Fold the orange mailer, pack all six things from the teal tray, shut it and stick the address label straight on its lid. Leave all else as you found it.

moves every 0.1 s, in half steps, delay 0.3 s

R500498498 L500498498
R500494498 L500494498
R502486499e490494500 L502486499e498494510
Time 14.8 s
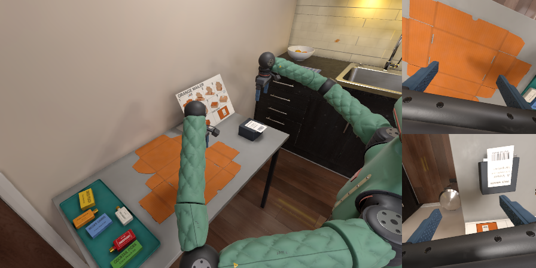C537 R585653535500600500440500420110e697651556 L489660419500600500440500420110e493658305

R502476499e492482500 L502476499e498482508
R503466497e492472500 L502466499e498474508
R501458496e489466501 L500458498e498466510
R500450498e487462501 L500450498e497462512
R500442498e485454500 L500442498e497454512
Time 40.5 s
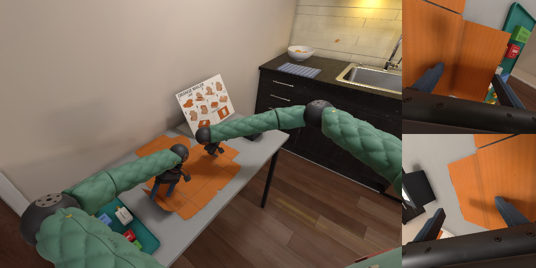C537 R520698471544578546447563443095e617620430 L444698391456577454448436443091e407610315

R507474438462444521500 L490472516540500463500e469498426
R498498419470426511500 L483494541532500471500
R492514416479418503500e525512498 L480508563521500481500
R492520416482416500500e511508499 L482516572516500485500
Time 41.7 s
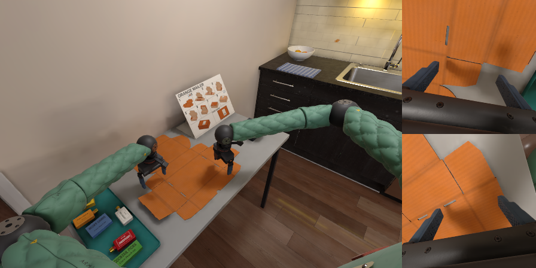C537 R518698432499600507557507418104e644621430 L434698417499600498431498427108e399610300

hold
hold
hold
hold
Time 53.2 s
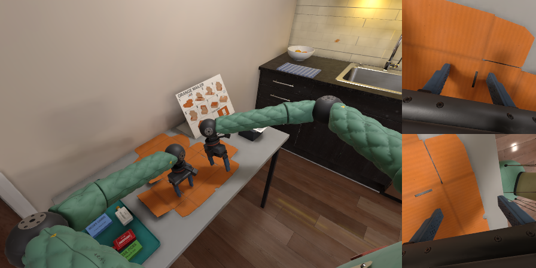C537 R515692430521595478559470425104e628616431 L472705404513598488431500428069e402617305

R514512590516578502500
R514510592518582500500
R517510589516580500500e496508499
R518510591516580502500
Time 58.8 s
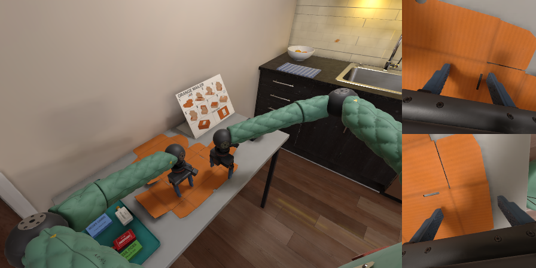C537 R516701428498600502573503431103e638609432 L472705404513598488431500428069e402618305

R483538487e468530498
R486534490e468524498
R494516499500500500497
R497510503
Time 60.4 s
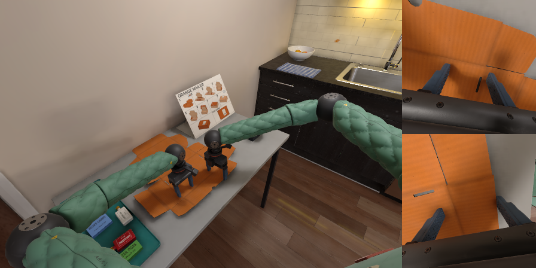C537 R511705428511599489571485432097e627613431 L472705404513598488431500428069e403618306

R499514506473500468500
R499514504479500476500
R501514502487502484500
R504516501494502492500
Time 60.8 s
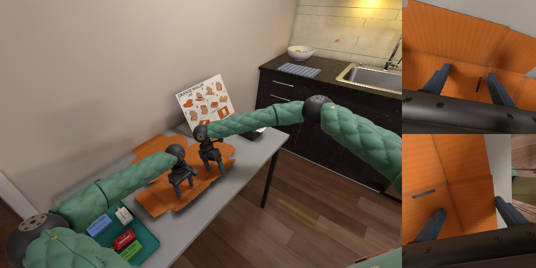C537 R510701429532589469565455438093e613614430 L472705404513598488431500428069e403618306

hold
R506520500499500498492
hold
hold
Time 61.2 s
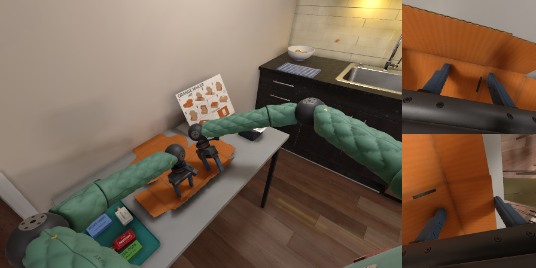C537 R509700430539583461560445442090e607616428 L472705404513598488431500428069e403618306

R504522499
R504522499500500498492
hold
hold
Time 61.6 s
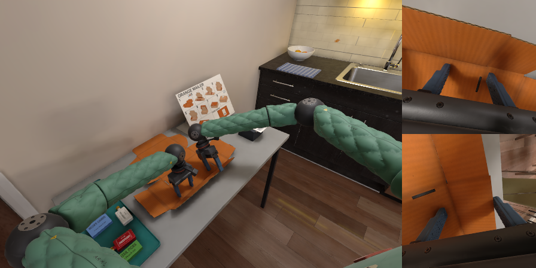C537 R509700430540583461560444443088e606616428 L472705404513598488431500428069e403618306

hold
R504522501502502500492
hold
R501524502503500503492
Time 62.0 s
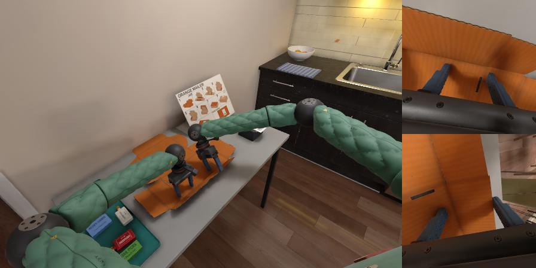C537 R509700430541582460560443443085e606617428 L472705404513598488431500428069e403618306

hold
hold
hold
hold
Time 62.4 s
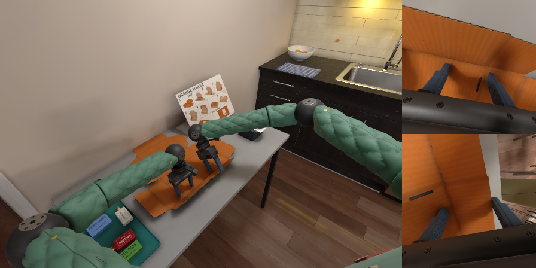C537 R510700429541582460559443443082e606617428 L472705404513598488431500428069e403618306

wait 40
R501510502503502503510 L490500506
R504498501507502506517e501494502 L483500512
R504488499519500521500 L487500509
R504482499534500537513
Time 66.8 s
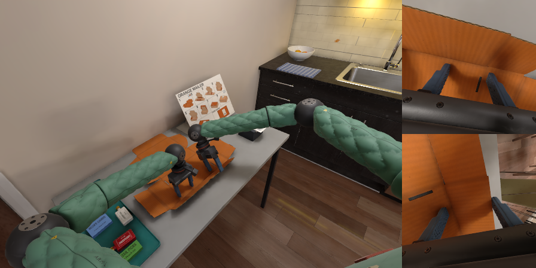C537 R510700429542582460559442443080e606617428 L472705404513598488431500428069e403618306

R513486491539500543500
R518488484539500543497e580476512
R517494484537500540500 Le505500512
R516500485537500540485
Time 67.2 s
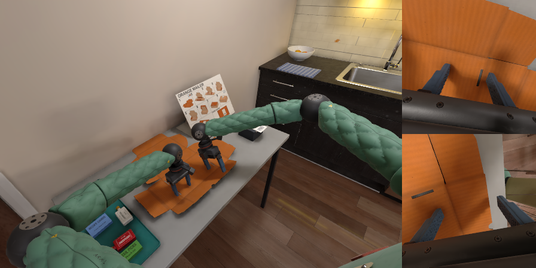C537 R510698429527593474567463436102e621610431 L469706406513598488431500428069e402618305

R516502487537500540500
R518506486537500540484
R516506485537500540500
R516506485535500540489
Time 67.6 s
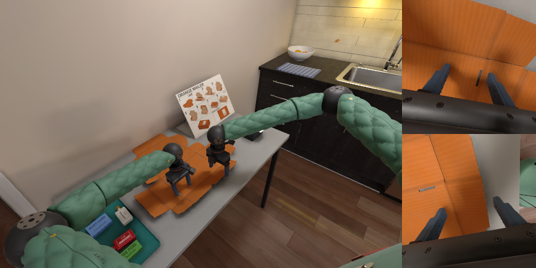C537 R514697426498600503572504431087e638606432 L469705406513598488431500428069e402617305

R511512490535498540500
R505516497534498537500
R500512498523500524500 L502504499
R498504501508500510497 L502512499
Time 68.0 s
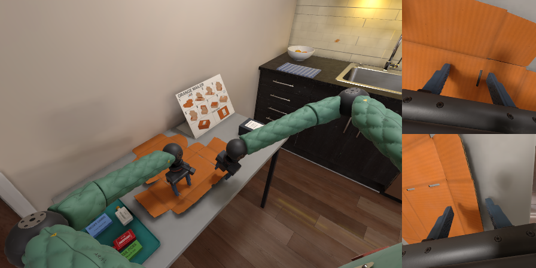C537 R517699423472592527566539436059e650610431 L469705406513598488431500428069e402617306

R483498516 L500518498
R470500530499500498494 L500520498
R465504532494500492500e449484508 L500522500
R465506532487500484491
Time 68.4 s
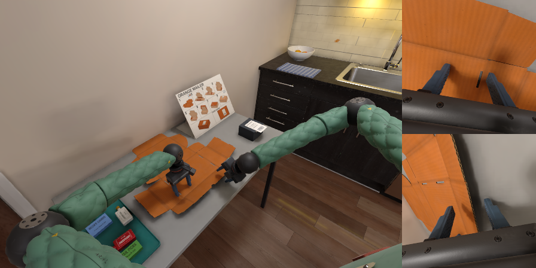C537 R517701423456580541558560445056e657619429 L470706406513598488431500428069e403617306

R470506530483500479500 L500522498
R478508521477500476491
R486504515476500473500 L500522498
R491504510474500473491
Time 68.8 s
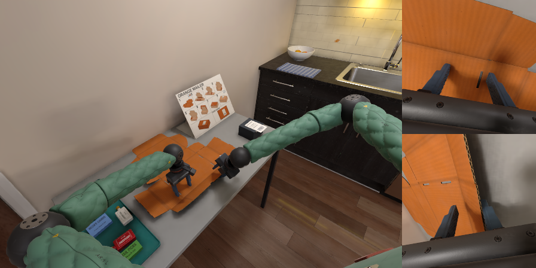C537 R509702430463586536562551441042e646613431 L470706406513599488431500428069e403618306

R495504505474500473500
R497504503474500473488
R500502500474500471500
R502502499476500473486e447500497
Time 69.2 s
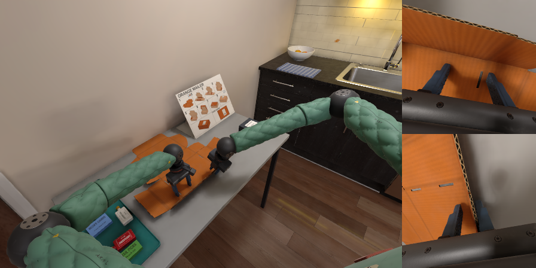C537 R507703433478595521569530434025e638610432 L470706406513598488431500428069e403618306

R503500497485500484500
hold
hold
L497480495505500505480
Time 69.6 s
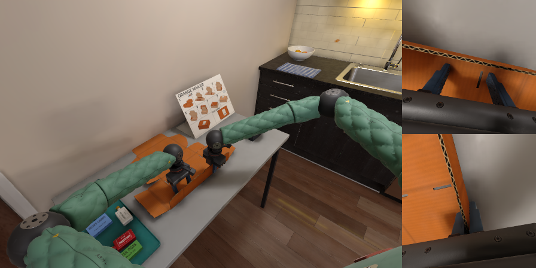C537 R506704433499600501572502431002e626608432 L470706406513598488431500428069e403618306

L492438490510500509460
L485408476515500508464
L478406457517500506466
L469424443520498501500
